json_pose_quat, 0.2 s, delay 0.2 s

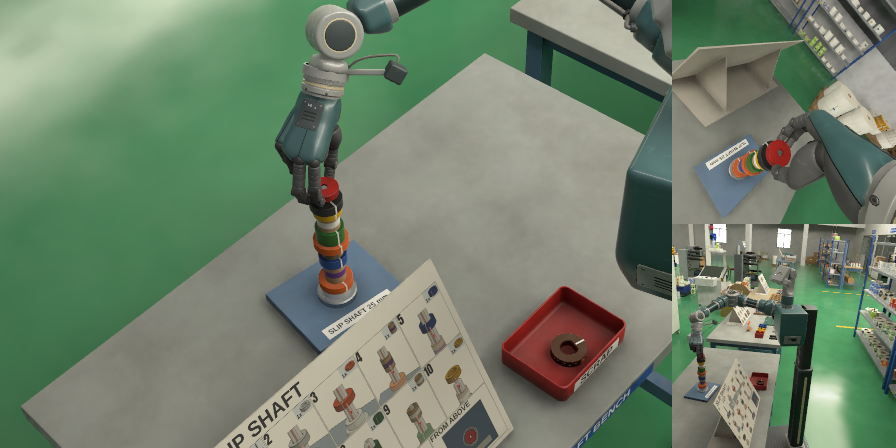R 560 35 261, 0 -1 -100, -3 100 -1, 33, tips 13 23 124, 24 71 126, 6 70 125, -10 43 56, -22 42 51. Base. Camera -86 976 1396, 38 -57 -73, -87 -48 -8
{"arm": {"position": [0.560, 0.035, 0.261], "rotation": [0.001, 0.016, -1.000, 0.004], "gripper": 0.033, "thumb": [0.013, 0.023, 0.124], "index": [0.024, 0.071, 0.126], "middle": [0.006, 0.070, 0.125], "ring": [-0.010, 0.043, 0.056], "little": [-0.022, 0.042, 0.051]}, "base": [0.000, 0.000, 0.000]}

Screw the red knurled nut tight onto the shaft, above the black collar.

{"arm": {"position": [0.558, 0.035, 0.260], "rotation": [0.001, -0.282, -0.959, 0.005], "gripper": 0.018, "thumb": [0.019, 0.045, 0.118], "index": [0.023, 0.060, 0.123], "middle": [0.006, 0.062, 0.122], "ring": [-0.011, 0.042, 0.056]}}
